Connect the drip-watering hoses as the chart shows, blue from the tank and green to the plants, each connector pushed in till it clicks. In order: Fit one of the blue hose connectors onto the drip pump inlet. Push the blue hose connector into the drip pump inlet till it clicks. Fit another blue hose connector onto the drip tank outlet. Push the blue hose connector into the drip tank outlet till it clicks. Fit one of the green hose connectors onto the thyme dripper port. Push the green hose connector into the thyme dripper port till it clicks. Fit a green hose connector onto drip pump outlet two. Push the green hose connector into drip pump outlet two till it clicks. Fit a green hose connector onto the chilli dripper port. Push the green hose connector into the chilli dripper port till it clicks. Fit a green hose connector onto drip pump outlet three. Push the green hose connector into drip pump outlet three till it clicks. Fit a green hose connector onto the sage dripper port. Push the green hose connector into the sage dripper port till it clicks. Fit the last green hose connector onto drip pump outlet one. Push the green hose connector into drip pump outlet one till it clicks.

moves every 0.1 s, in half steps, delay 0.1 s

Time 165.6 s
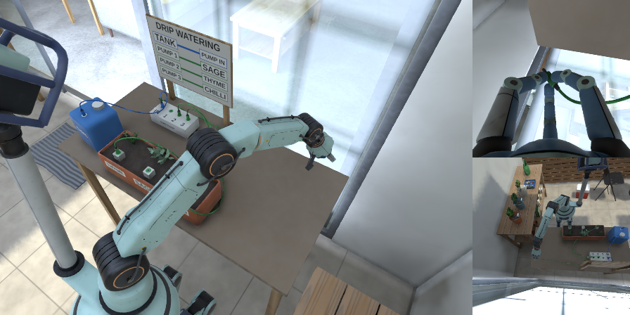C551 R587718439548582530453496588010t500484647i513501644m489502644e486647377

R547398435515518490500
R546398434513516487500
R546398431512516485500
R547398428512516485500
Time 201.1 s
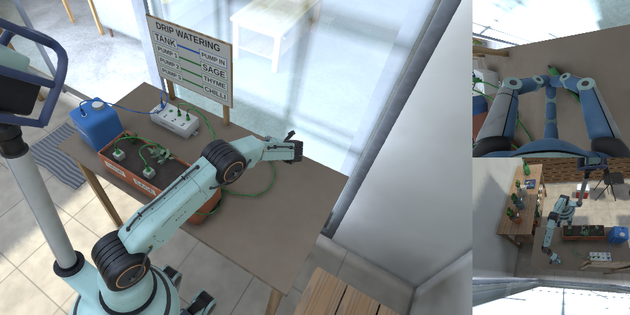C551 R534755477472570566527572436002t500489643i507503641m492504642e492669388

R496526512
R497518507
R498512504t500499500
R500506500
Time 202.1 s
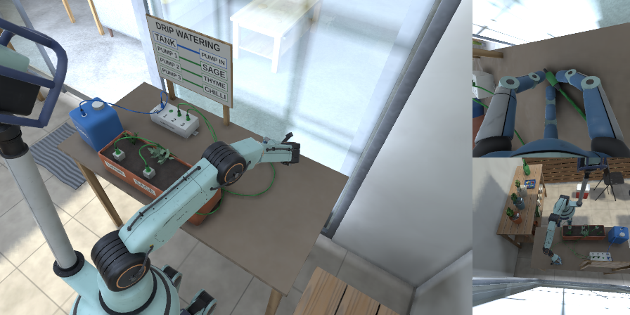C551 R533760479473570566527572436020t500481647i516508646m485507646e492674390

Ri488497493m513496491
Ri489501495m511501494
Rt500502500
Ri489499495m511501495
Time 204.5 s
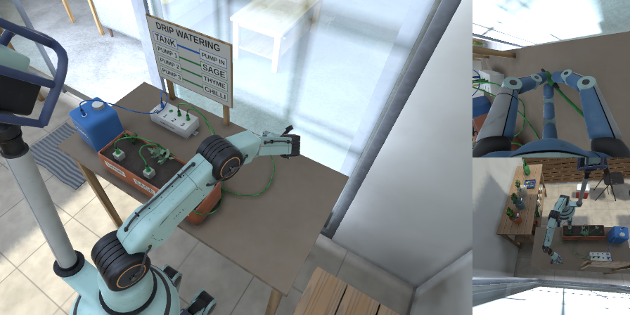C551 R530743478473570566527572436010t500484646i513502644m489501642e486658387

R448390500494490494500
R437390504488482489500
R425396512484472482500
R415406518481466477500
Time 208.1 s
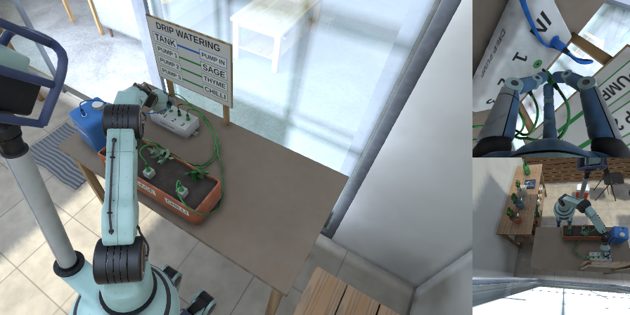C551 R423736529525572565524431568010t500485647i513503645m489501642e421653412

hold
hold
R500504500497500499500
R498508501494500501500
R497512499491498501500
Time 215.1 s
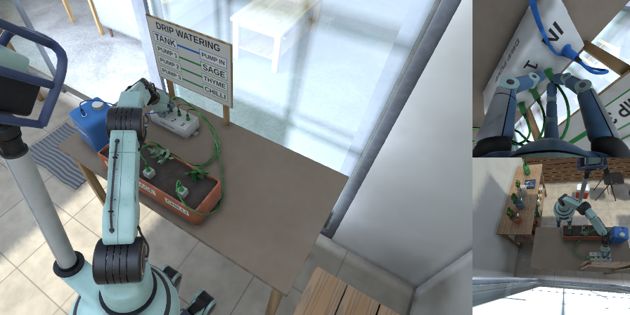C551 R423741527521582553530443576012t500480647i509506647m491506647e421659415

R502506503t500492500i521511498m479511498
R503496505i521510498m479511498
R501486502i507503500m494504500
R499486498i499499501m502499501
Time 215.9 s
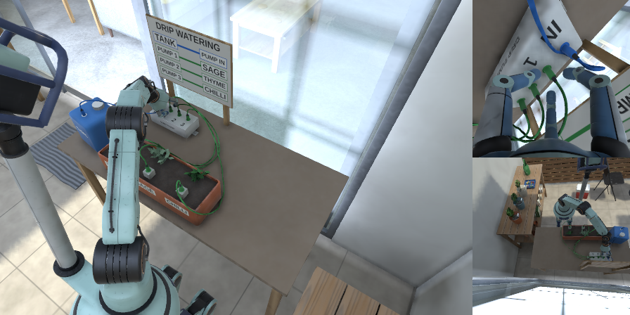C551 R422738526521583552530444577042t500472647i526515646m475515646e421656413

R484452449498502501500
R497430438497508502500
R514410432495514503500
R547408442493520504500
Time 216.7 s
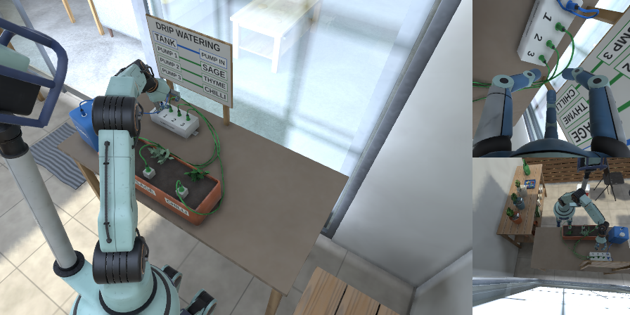C551 R438708502527585545548448571040t500472647i525514647m476514646e430629390

R610456450502516499500
R609462444502514499500
R606466436503512498500
R604468428503510498500
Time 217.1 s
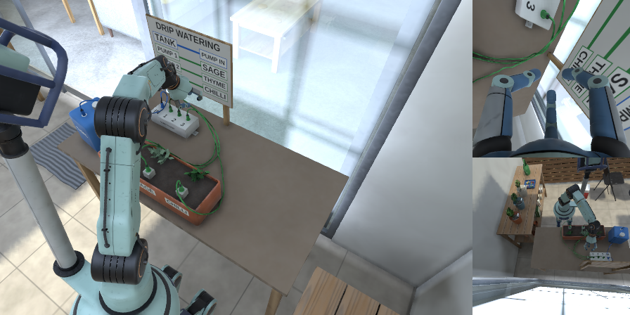C551 R460699492531584544554446565040t500472647i525514647m475514646e436623382

R603470424502508496500
R597474421502506496500
R598476415501506497500
R592478414
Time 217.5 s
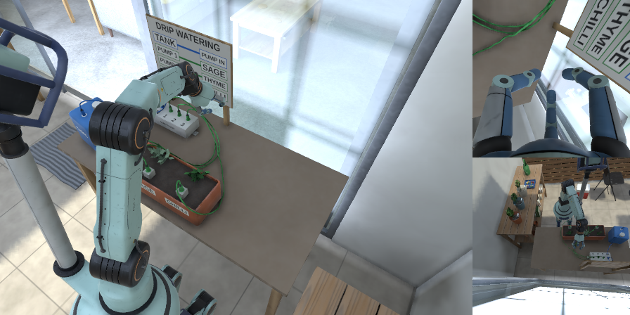C551 R482693475535582544557443560040t500472647i525514647m475514646e440616368

R592480409499504498500
R590480406
R587482405500502500500
R575486416
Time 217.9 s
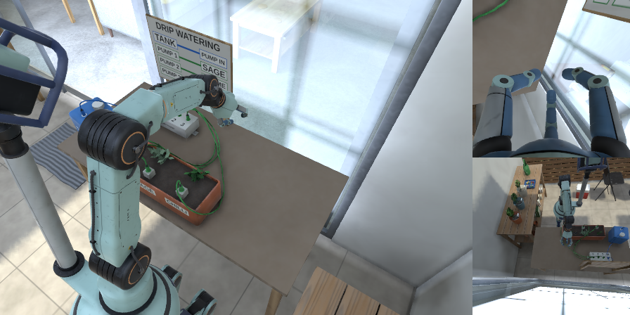C551 R505688453537582544558443558040t500472647i525514647m475514646e440611353

R558488431
R542492450
R528496466
R515498483
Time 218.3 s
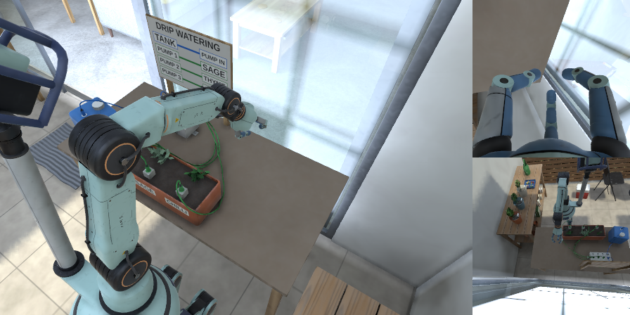C551 R516686440537582544558443558040t500472647i525514647m476514646e439610350

hold
R500500500
hold
hold
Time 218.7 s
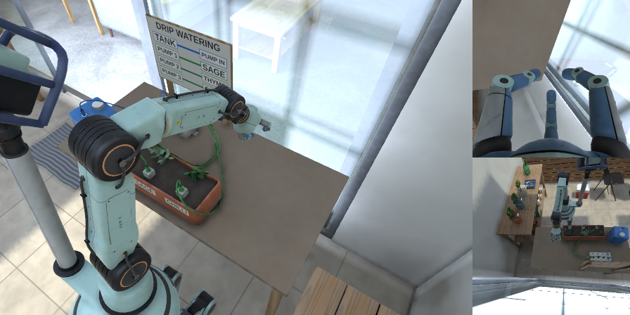C551 R518685438537582544558443558040t500472647i525514647m475514646e438610350

hold
hold
hold
hold
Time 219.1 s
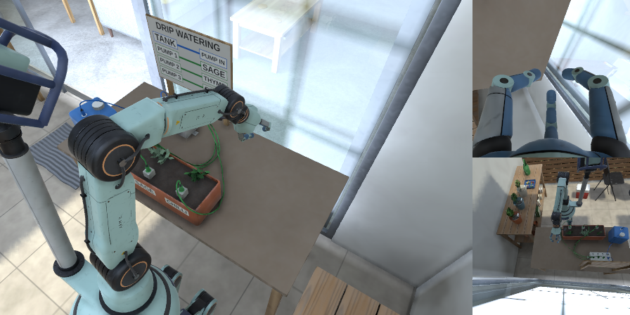C551 R517685438537582544558443558040t500472647i525514647m476514646e438610350

hold
hold
hold
hold
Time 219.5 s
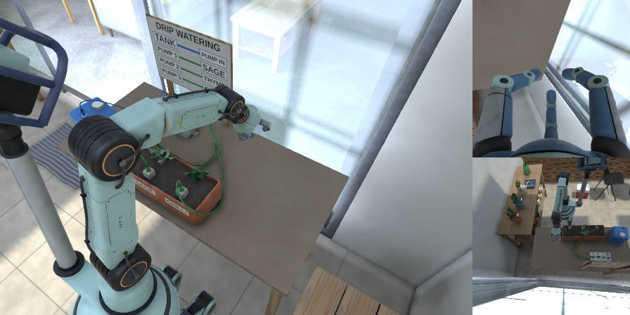C551 R517685438537582544558443558040t500472647i525514647m475514646e438610350

done
